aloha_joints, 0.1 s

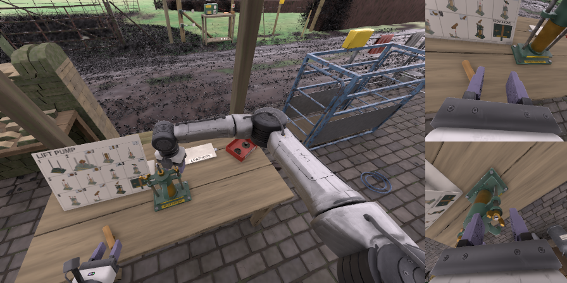R joints 85 34 -89 92 86 -88 -68, 564 -158 1005, -1 -1 -100, -81 -59 1, 50. L joints 61 54 -102 114 -29 -32 -80, 513 164 883, 76 -53 -37, -57 -82 0, 43. Torso joints 364. Base. Camera 219 -53 1512, 50 -45 -74, -66 -75 0
[1.058, 0.934, -1.782, 1.982, -0.507, -0.554, -1.392, 0.46, 1.481, 0.590, -1.560, 1.607, 1.496, -1.543, -1.182, 0.53, 0.364, 0.000, 0.000, 0.000]

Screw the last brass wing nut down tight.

[1.058, 0.934, -1.782, 1.982, -0.507, -0.555, -1.392, 0.46, 1.481, 0.591, -1.560, 1.607, 1.496, -1.543, -1.183, 0.12, 0.364, 0.000, 0.000, 0.000]
